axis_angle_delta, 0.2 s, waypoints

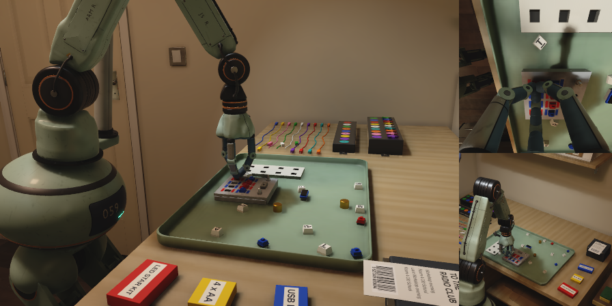R 355 109 45, 0 0 -100, 87 -49 0, 0, tips 0 -5 147, 6 4 146, -6 5 147. Base. Camera 644 -768 352, -32 91 -27, 95 32 -4

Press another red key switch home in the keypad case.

position: 0.0 0.0 -0.8; rotation: -0.80 0.56 -0.20 0.1; thumb: 0.0 0.6 -0.3; index: -0.7 -0.4 -0.4; middle: 0.9 -0.6 -0.5
base: 0.0 0.0 0.0
